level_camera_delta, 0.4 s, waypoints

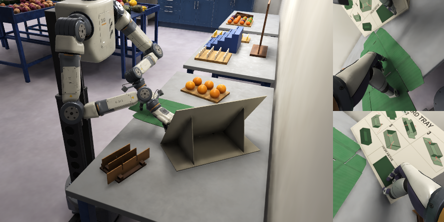R 57 730 1056, 21 97 -12, 83 -24 -50, 12, tips 15 28 125, 15 65 126, 7 43 75, -10 40 66, -21 39 60. L -60 762 1303, 6 99 12, -85 -1 53, 73, tips 15 12 122, 15 -108 123, 6 -44 74, -10 -40 66, -22 -39 60. Base. Camera 1624, 2 50 87, 100 -4 0

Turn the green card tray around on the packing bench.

R502501500500500500501t500499500i499501500m500500500l500500500 L500516506500500498485t503495501i501500500m500500500r499500500l501500500 B500500500
